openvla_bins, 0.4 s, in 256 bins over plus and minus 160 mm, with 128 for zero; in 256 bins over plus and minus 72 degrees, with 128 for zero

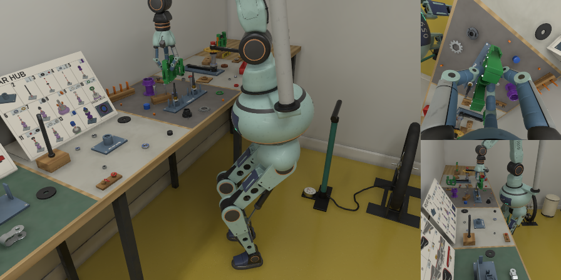R -179 -300 1386, 4 87 49, -89 -19 41, 17, tips 0 -22 146, 10 5 145, -14 8 145. Base. Camera 1428, -4 -86 -50

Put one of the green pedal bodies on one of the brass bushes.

138 115 153 128 134 131 4 128 129 128 129 129 128 128 128 128 128 128 128
